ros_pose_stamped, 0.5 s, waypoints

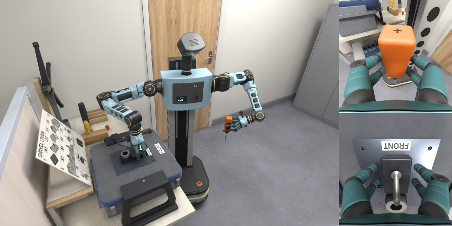R 364 -330 890, -1 2 -100, 95 32 0, 74, tips 19 -45 131, 19 46 131, -19 45 131, -19 -45 131. L 111 308 815, -21 -89 -40, -97 23 0, 35, tips 17 27 130, 19 -24 130, -19 -26 130, -19 26 131. Base. Camera 1186 -257 1635, -84 11 -52, 14 99 -2
right_pose: {position: {x: 0.3635, y: -0.3301, z: 0.8901}, orientation: {x: -0.583, y: -0.813, z: -0.005, w: 0.009}}
right_gripper: {position: 0.0742}
right_thumb: {thumb_x: 0.0187, thumb_y: -0.0449, thumb_z: 0.1314}
right_index: {index_x: 0.0186, index_y: 0.0456, index_z: 0.1310}
right_middle: {middle_x: -0.0186, middle_y: 0.0455, middle_z: 0.1312}
right_ring: {ring_x: -0.0186, ring_y: -0.0451, ring_z: 0.1313}
left_pose: {position: {x: 0.1111, y: 0.3077, z: 0.8145}, orientation: {x: 0.520, y: -0.654, z: 0.342, w: 0.430}}
left_gripper: {position: 0.0350}
left_thumb: {thumb_x: 0.0173, thumb_y: 0.0269, thumb_z: 0.1303}
left_index: {index_x: 0.0186, index_y: -0.0243, index_z: 0.1298}
left_middle: {middle_x: -0.0186, middle_y: -0.0256, middle_z: 0.1300}
left_ring: {ring_x: -0.0186, ring_y: 0.0257, ring_z: 0.1306}
base: {forward: 0.0000, left: 0.0000, turn_left: 0.000}

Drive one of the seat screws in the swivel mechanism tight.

right_pose: {position: {x: 0.3640, y: -0.3299, z: 0.9781}, orientation: {x: -0.583, y: -0.813, z: -0.006, w: 0.009}}
right_thumb: {thumb_x: 0.0187, thumb_y: -0.0448, thumb_z: 0.1315}
right_middle: {middle_x: -0.0186, middle_y: 0.0454, middle_z: 0.1313}
right_ring: {ring_x: -0.0186, ring_y: -0.0464, ring_z: 0.1309}
left_pose: {position: {x: 0.1111, y: 0.3077, z: 0.8152}, orientation: {x: 0.520, y: -0.654, z: 0.342, w: 0.430}}
left_gripper: {position: 0.0201}
left_thumb: {thumb_x: 0.0172, thumb_y: -0.0011, thumb_z: 0.1193}
left_index: {index_x: 0.0216, index_y: 0.0137, index_z: 0.1098}
left_middle: {middle_x: -0.0156, middle_y: 0.0154, middle_z: 0.1070}
left_ring: {ring_x: -0.0156, ring_y: -0.0143, ring_z: 0.1086}
